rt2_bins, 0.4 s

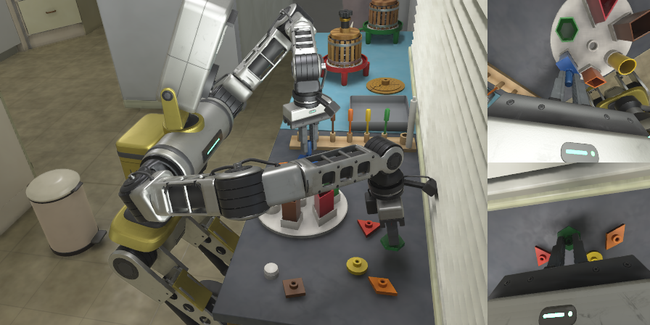R 560 -91 59, 16 3 -99, 21 -98 0, 16. L 332 95 144, 1 -1 -100, -73 -68 0, 15. Base. Camera 586 -871 765, -34 76 -55, 93 35 -10

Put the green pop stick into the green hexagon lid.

0 96 155 165 128 128 126 234 148 161 168 128 128 148 182 128 128 128
